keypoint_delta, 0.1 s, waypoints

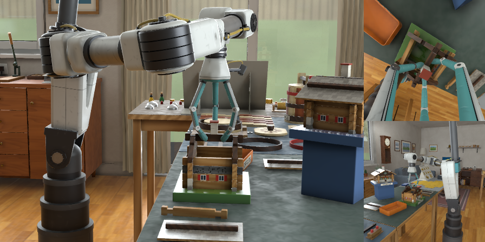R 86 280 1469, 1 100 -1, -9 -1 -100, 27, tips 0 -7 200, 23 13 200, -22 13 199. Base. Camera 425, 0 16 99, 100 -1 0

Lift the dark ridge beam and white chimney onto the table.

R500490499499500487501501517t500508497i497494499m503495499 B500501500
